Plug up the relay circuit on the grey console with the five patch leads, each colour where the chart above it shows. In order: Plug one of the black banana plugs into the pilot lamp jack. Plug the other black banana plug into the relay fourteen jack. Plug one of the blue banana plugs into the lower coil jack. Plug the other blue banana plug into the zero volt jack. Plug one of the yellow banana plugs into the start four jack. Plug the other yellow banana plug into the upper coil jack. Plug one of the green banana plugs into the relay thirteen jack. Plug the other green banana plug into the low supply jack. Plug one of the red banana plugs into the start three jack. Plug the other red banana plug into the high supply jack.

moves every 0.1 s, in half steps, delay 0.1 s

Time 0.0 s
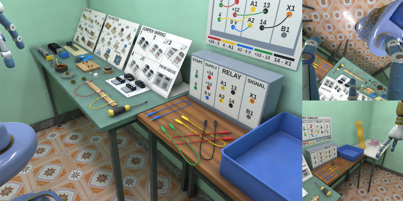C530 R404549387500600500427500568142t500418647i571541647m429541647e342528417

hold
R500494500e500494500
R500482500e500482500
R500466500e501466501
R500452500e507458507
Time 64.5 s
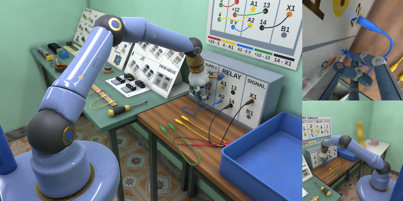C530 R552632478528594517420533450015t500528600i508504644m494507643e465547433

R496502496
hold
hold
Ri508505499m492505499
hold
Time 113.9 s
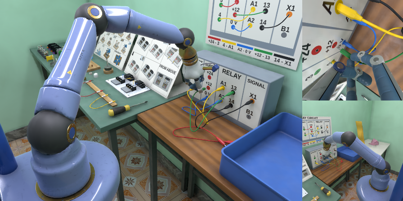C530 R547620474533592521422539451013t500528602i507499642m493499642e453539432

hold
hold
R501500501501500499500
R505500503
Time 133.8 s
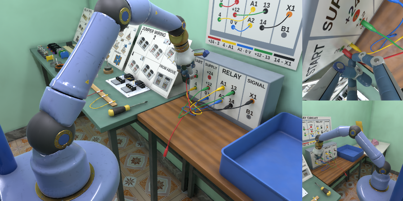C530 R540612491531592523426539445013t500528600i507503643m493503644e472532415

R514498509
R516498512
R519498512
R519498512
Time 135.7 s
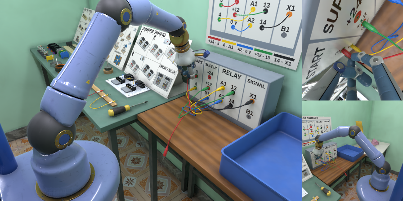C530 R540613492532592524426540446012t500528601i507500643m492501643e473533415

hold
Rt500501501i511507502m489507502
Rt500501502i506505504m495505504
Ri502504504m498503504
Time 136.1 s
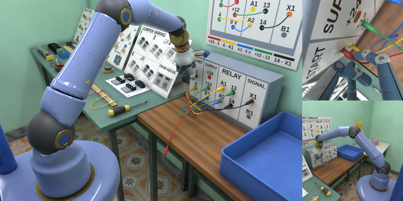C530 R540612492532592524426540446027t500528601i517507643m483507643e473533415

Rm502501503
Rt500500498
hold
Rt500499498i499500500
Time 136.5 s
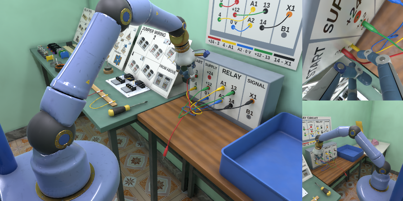C530 R540613492532592524426540446029t500528601i517510646m483509647e473533415

hold
hold
R493488493t500500501
R486474481499502501500
R473466455501510504500t500501502e469462468
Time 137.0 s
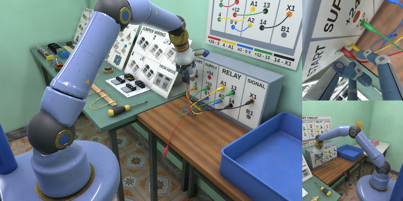C530 R539610490532592523426539446028t500528601i517510646m483509647e471530414

R464468433504520507500e456448454
R463476426509538510500
R469486432513554515500
R474494440516562518500
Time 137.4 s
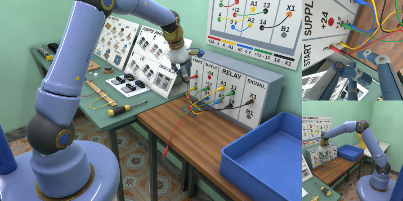C530 R532605476531592522412537470029t500529602i517510646m483509647e462520404

R476498443517566519500
R478500445519568518500
R478502448517566517500
R477504451516566518500
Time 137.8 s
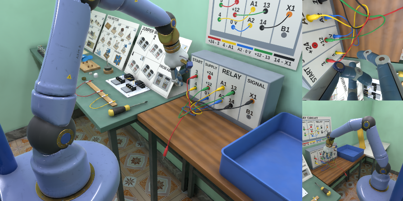C530 R526605464530593521406526520029t500529603i517510646m483509647e456515397

R479506452516568518500
R477508453517568517500
R477508453516568515500
R477510453516570515500
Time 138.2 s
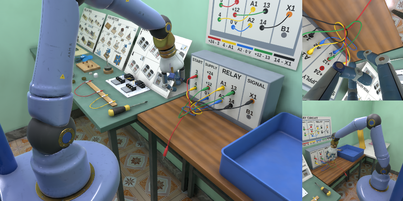C530 R521607454529594519426509566029t500529602i517510646m483509647e451512392

R477512456517570517500
R478512458517568517500
R478512458516568515500
R477516459516570515500
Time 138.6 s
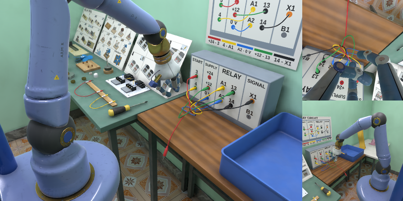C530 R516610445528594518468492594029t500529602i517510646m483509647e447510386

R475518460518570514500
R478518460516570512500
R478520460515568514500
R478524463516568515500
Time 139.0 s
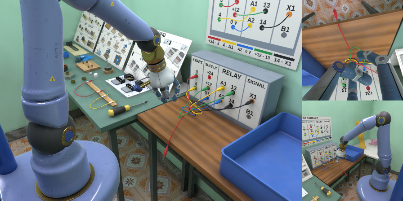C530 R511614437527595516519478596029t500529602i517510646m483509647e444509381

R477526462518570514500
R478530463516568512500
R478536463513566512500
R480546462513564512500
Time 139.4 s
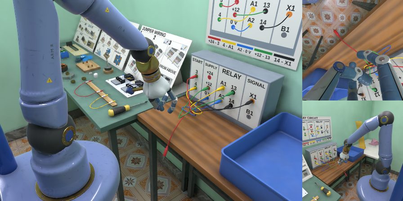C530 R506621429526596515564472571029t500529602i517510646m483509647e443509379

R481556463512558511500
R483566469509542508500
R487568479504524504500
R492554488501510501500
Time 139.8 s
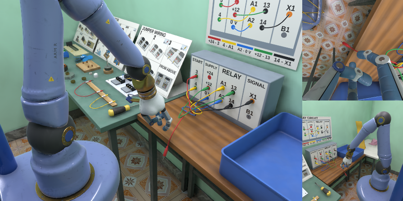C530 R503634422525596513585472545029t500529603i517510646m483509647e446510385

R498534494
R500516497
hold
hold
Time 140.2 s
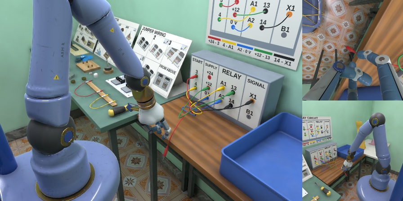C530 R502639422525596513585472544029t500529602i517510646m483509647e449511389

hold
R506518498496496496500
R512538495494490490500
R514548495494488487500
R514546495495488486500
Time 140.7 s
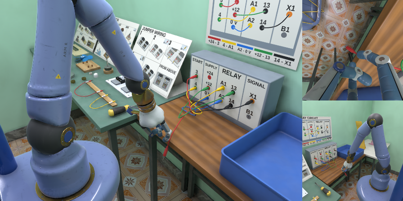C530 R504644421529595511582470549029t500529603i517510646m483509647e452514396

R514540498495488486500
R513532499494488487500
R511524501496492490500
R510518502498494491500
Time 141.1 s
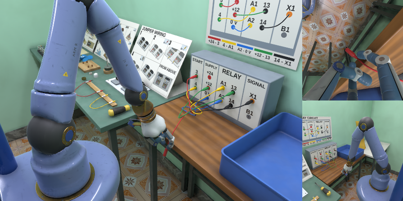C530 R507652421537593510574465557029t500529602i517510646m483509647e454519407

R504510502
hold
R500500500
hold
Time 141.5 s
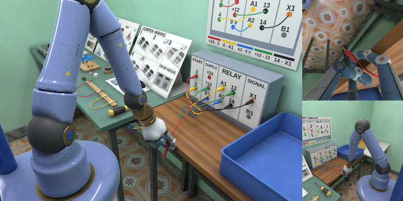C530 R508654421539592510572463558029t500529602i517510646m483509647e454521410

hold
hold
Ri486492495m514492494
Ri485491492m516491491
Ri485491492m516491491
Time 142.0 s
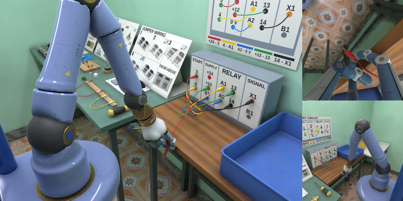C530 R508654421539591510572463558020t500529603i511507645m489506645e454521410

Ri484492489m516492490
Ri483494489m518495488
Rm518497489
Rt500499499i486498492m517499490
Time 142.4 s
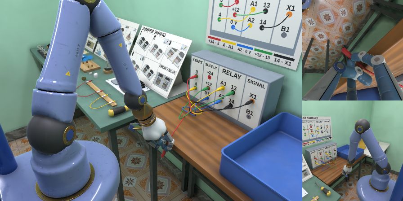C530 R508654421539591510572463558013t500529603i508500641m493499641e454521410

Rt500499498i486499492
hold
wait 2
R499490499
R499478499
